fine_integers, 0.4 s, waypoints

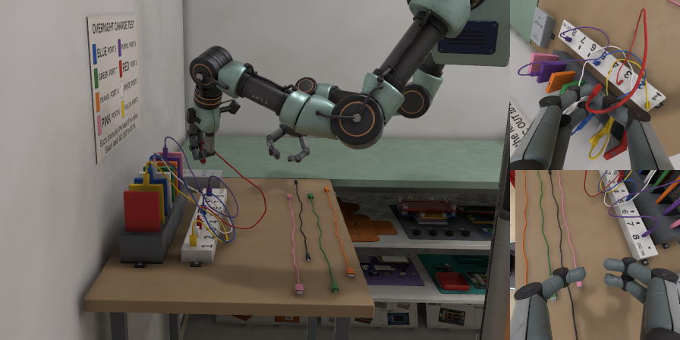R 523 -91 982, 8 66 -75, 96 15 23, 22, tips 0 -20 130, 12 19 131, -12 19 131. L 595 282 1076, 31 -35 -88, -71 53 -46, 0, tips 0 6 143, 12 -10 146, -12 3 143. Base. Camera -5 1410 1398, 37 -89 -27, -92 -38 1
52303,-9069,98152,-16312,-20665,-8530,2242,0,-2045,12968,1151,1906,13094,-1152,1907,13062,59456,28181,107641,-12906,26295,-7037,0,0,603,14339,1152,-993,14637,-1151,344,14340,0,0,0

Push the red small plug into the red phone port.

48649,-10885,98701,-13535,-24019,-9506,2262,0,-2015,12969,1152,1894,13102,-1151,1879,13049,60547,39053,109504,-13387,25440,-4397,52,0,-2010,12605,1152,1523,13333,-1151,1952,13296,0,0,0
